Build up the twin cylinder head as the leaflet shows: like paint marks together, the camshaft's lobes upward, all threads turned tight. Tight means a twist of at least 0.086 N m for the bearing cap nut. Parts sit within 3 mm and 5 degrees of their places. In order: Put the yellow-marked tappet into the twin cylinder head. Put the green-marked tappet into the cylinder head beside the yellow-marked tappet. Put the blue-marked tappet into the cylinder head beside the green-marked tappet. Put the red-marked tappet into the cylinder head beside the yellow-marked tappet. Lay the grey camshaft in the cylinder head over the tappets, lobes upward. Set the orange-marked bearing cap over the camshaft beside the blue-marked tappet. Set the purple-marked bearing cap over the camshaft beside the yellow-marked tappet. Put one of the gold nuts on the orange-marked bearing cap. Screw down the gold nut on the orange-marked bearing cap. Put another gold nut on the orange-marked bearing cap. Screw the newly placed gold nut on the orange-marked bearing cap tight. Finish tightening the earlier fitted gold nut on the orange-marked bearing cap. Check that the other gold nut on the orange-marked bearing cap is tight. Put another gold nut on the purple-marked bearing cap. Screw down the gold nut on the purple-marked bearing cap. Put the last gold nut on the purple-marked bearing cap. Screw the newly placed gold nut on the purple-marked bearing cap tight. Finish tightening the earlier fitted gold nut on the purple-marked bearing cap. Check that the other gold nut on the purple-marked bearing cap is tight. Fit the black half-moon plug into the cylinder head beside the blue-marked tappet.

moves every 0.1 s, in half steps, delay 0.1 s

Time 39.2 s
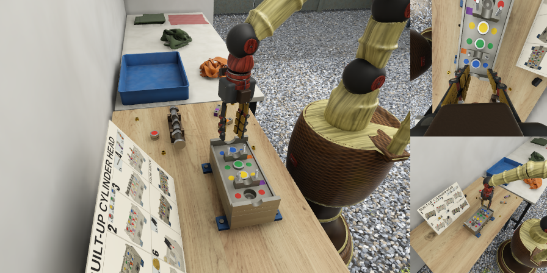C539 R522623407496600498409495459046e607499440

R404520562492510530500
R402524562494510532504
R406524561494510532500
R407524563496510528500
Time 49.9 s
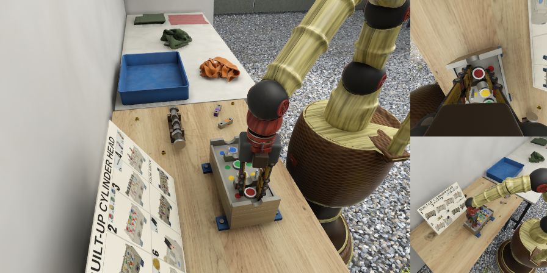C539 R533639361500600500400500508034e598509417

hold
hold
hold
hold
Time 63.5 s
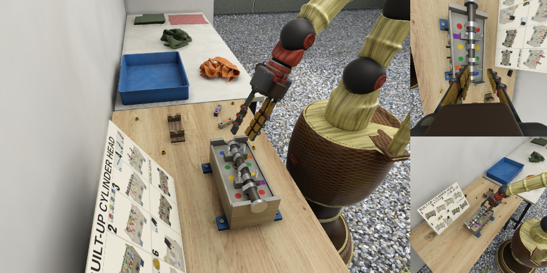C539 R531615400461590481413457476048e635493450

R495530612519488506531
R494540611521488505500
R493546609521488505520
R492550608521488502500
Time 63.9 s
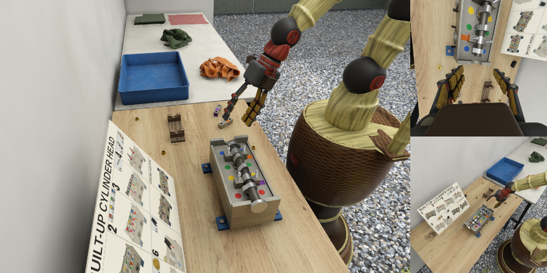C539 R529621422459590487418458462082e636493451

R495552608522488499500
R497554604519488489500
R497554601516488478500
R496552597513486471500
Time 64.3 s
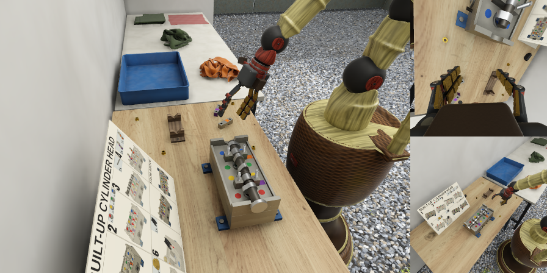C539 R528632444462592495421465449093e628495451

R497550591510486466500
R501542579506488468500
R500536567507492472500
R502528553506492478500
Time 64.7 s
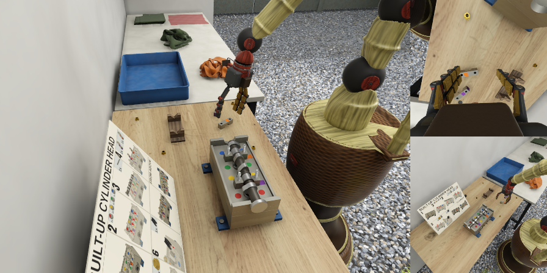C539 R527643462484599498422486440093e609499456

R502522540504494482500
R504514529502496486500
R501510522501498492500
R501504512502498496500
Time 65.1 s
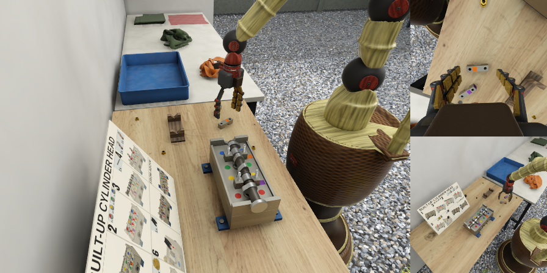C539 R527648471498600499423498436093e599503459

hold
R503498500500500500500
hold
hold
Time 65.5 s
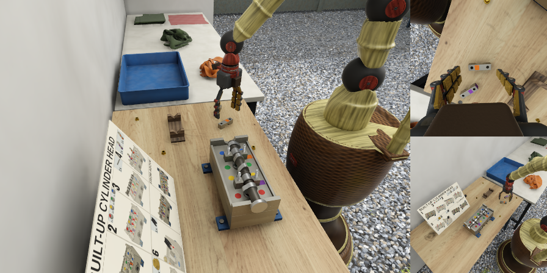C539 R526649473500600500424500435093e597503460

hold
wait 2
R503496498
hold
R502498499
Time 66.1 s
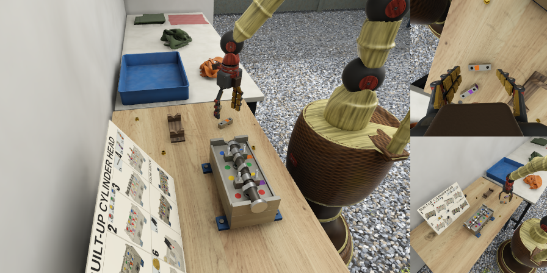C539 R527649472500600500424500435093e597503460

hold
R502498499
R502498499500500500497
R502508499
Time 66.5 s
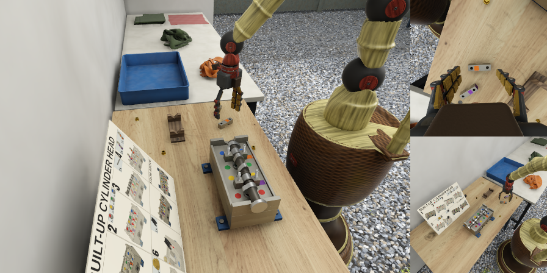C539 R526649472500600500424500435093e597503460

R502524496500500500495
R501536494
R500540497
R502534499501500502500
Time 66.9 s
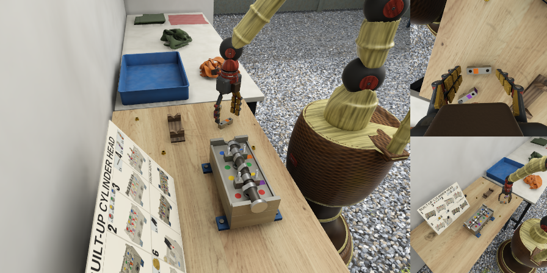C539 R526655472501600500424500435088e593506460

R503526500
R502514499
R502504499
hold
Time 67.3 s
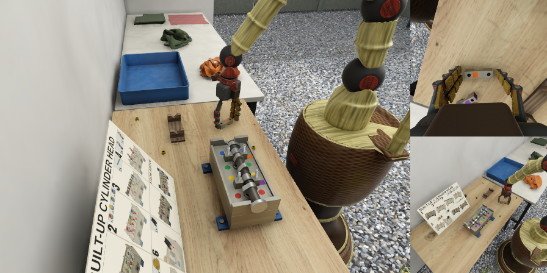C539 R526660471500600500424500435088e589508461

R503496500500500500460
R503496500500500500460
R501498502500500500460
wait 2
R502496499500500500460
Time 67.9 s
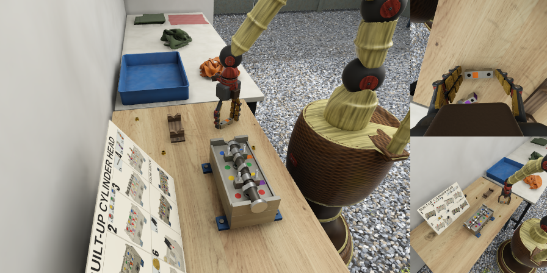C539 R526661472501600500424500435087e589509461

R502496499500500500460
R502496499500500500460
R503496500500500500490
R503496500500500500490
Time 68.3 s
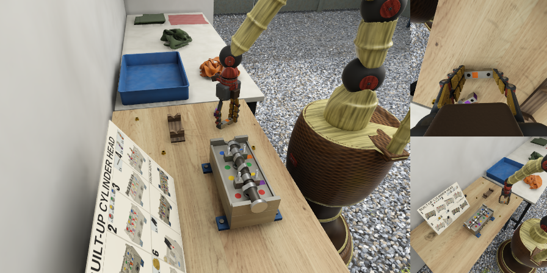C539 R526660471501600500424500435071e589509461

R501496502500500503490
hold
R502496499500500500500
hold
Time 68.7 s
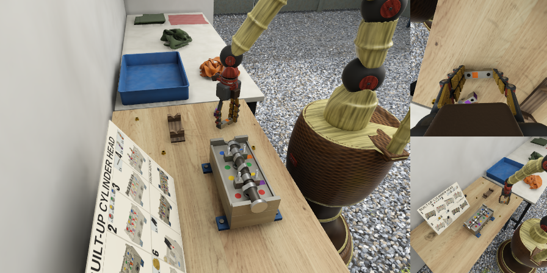C539 R526660472500600500424499435071e589508461

hold
hold
hold
R502472496
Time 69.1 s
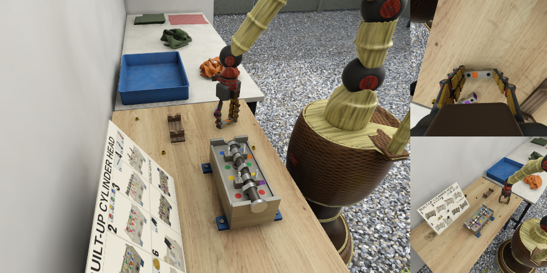C539 R526660471500600500424500435071e589508461

R502448489501502504500
R502432459499508513500
R504432428498514521500
R503434409497518527500
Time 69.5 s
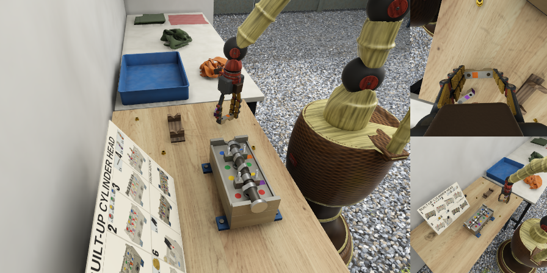C539 R526650466494600500421495438071e597504458

R501438403493520528500
R500440401488520528500
R500442401486518525500
R502442402485516516500
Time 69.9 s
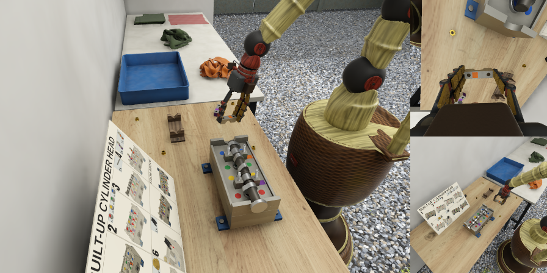C539 R526638445473596499416476451071e616497451

R502442402485516506500
R501442400487518489500
R503446399491518474500
R502454397495518469500
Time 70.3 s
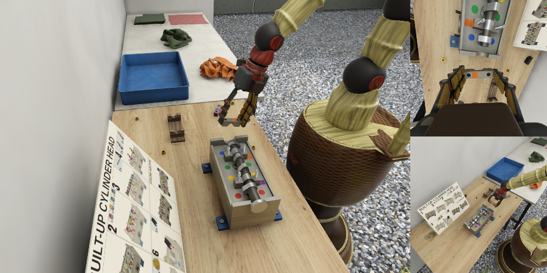C539 R526626424472596495411472465071e625495449

R503464399499520468500
R506476414502518472500
R505488429502514479500
R504496448501510484500
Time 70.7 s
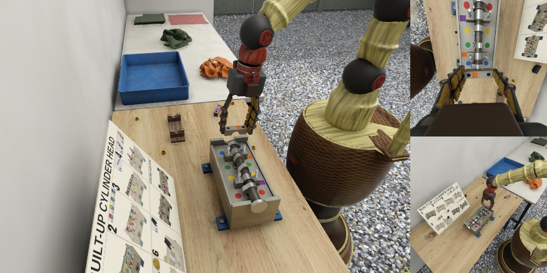C539 R527619404493600498403492477071e615495442

R504500462502508489500
R503508480501506492500
R502512493
hold
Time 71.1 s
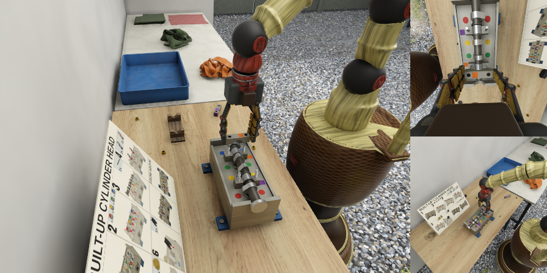C539 R527621397500600500402500483071e608497437

R501500502
hold
hold
hold
hold
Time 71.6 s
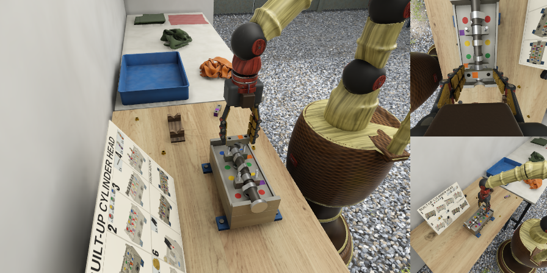C539 R527622397500600500402500483071e607498436

R502496503
R502496506
hold
hold
hold
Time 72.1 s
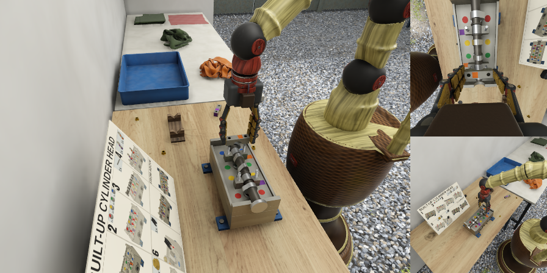C539 R527622397500600500402500483071e607498436

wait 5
R503504500
R503510500503498500500
R503514500
R503514500
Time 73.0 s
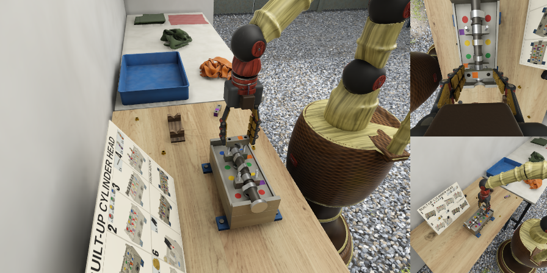C539 R527623397500600501402500482071e606498436

R502518503
R502522503
R502526503
R501524502
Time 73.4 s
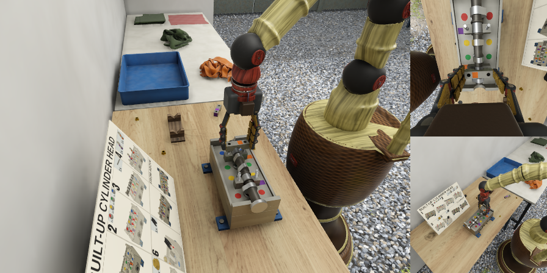C539 R527628397500600501402501482071e604499435

R502514503
R502502503
hold
hold
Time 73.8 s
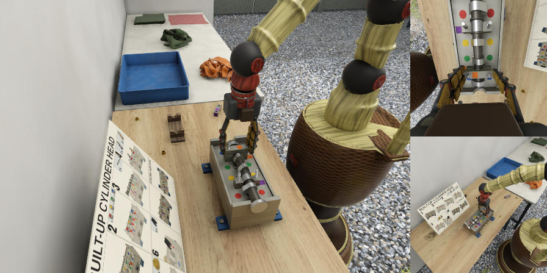C539 R527632397500600501402500482071e603500434

R501498502500500500515
hold
hold
hold
R502496503
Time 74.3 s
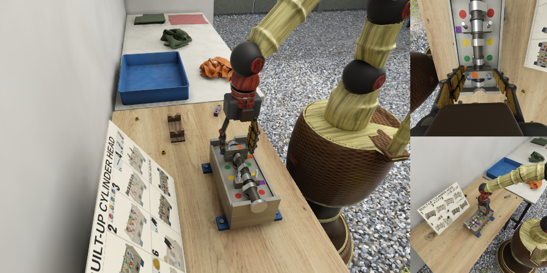C539 R527632397500600501402500482076e602501434

hold
R501484504
R501464504498502501500
R500448520496510505500
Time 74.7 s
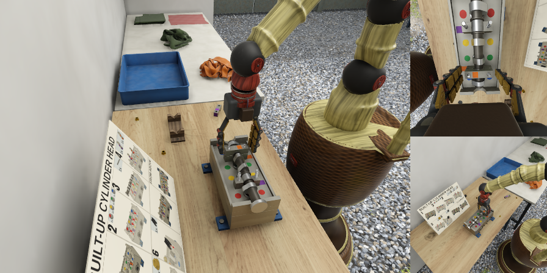C539 R527631397500600501402500482086e603500434

R499446546494526512500
R495460568490538517500
R493480579488544521500
R491498583488548521503
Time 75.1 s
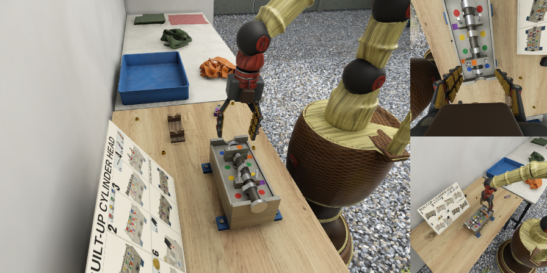C539 R526622405492600497400492499086e613496441

R491508583488548521500
R493514585487548522504
R494520586487548522500
R493524589488548521503
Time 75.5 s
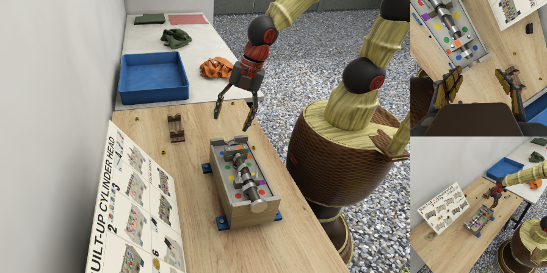C539 R524623422475596493409478534088e623494448

R492526590489550518500
R493528592488550514500
R494530596487552509500
R492530598488552504500
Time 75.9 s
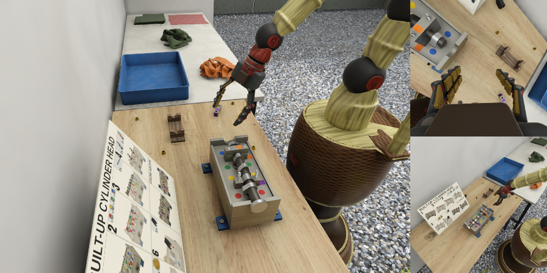C539 R523629441460592496430473566091e627495451

R495532598488552494503
R494530594489550485500
R495530591489550478500
R496528590489548475500
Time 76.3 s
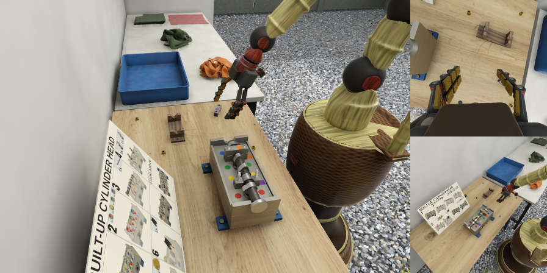C539 R521636460462593502459482590094e620497454

R497528587489548475500
R498528586491548477500
R497530584492548476500
R497526577493544478500
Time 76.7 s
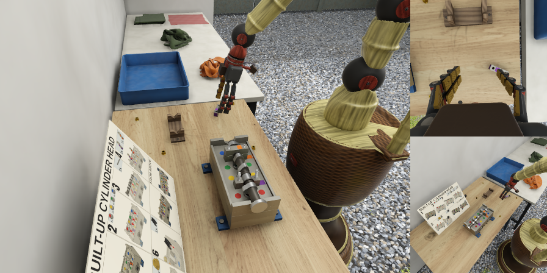C539 R520641476478597503487494599094e606500460

R496520565494538482500
R498516551495530486500
R501512539497524490500
R501508529499518491500
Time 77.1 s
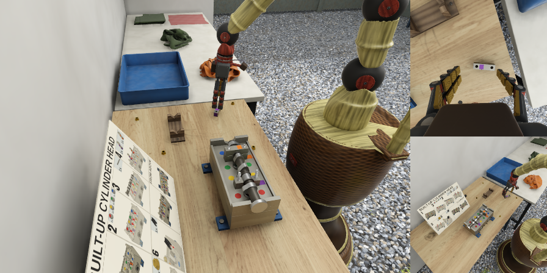C539 R519647492493600501517500599094e594505468

R503504520500512493500
R501502512499508496500
R501498504
hold
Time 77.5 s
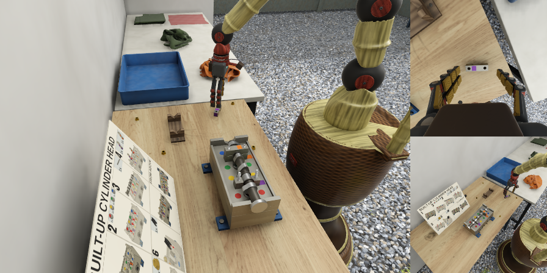C539 R520649498500600499530501596094e590508471

hold
hold
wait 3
R502496493
hold
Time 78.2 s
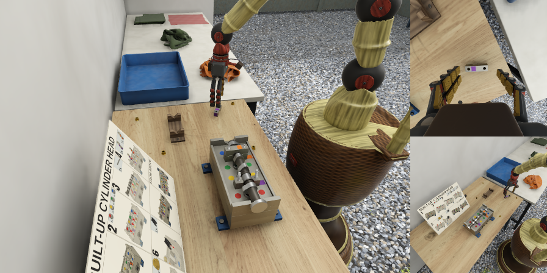C539 R519649498500600500530500595094e590508471

hold
hold
R501512494501500502496
R500526490503500500494
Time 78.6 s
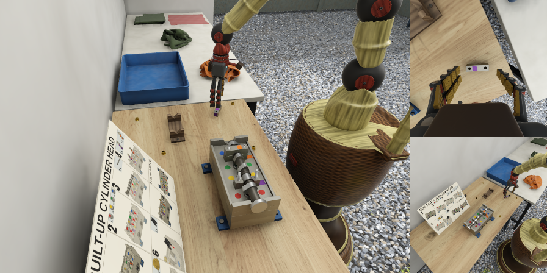C539 R519649498500600500530500595094e590508471

R502536489
R500536493
R502532496
R503524498
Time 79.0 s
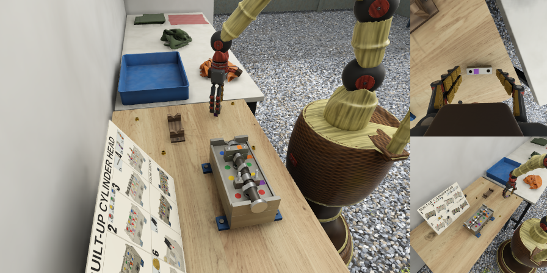C539 R519656496500600501530499595089e586511472

R504512499
hold
hold
R502496499498500501460
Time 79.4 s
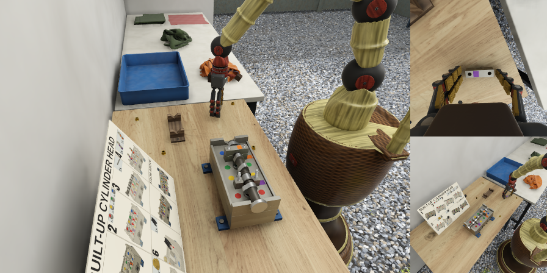C539 R519660496500600501530499595088e584512472

R502496499500500500460
R502496499500500500460
hold
hold
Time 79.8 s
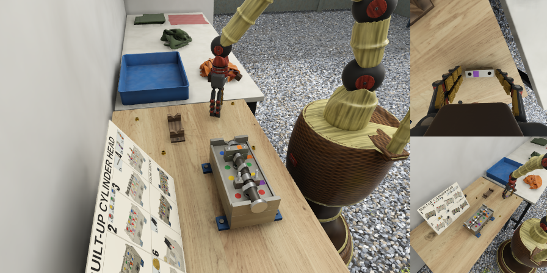C539 R519660496500600500530500595088e584512472

R502496499500500500460
R502496499500500500460
R502498499500500500460
R502498499500500500490
